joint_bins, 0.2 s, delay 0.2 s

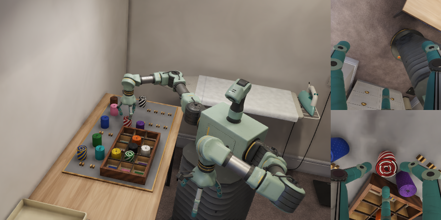R joints 88 122 -89 100 -124 108 -7, 119 -676 910, 0 0 -100, -65 76 0, 63, tips 0 -40 146, 34 19 147, -34 20 146. L joints 117 37 -86 106 -109 129 -63, 422 163 1126, 0 0 -100, 0 -100 0, 142, tips 0 82 147, 71 -41 147, -71 -41 147. Torso joints 322. Base. Camera 1119 604 2014, -61 -58 -54, -73 67 10

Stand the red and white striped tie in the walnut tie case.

132 128 119 127 129 120 131 113 128 128 128 128 128 128 128 128 128 128 128 128 128 128 128 128 255 128 128 128 128 128 128 128 128 128 128 128 128 128
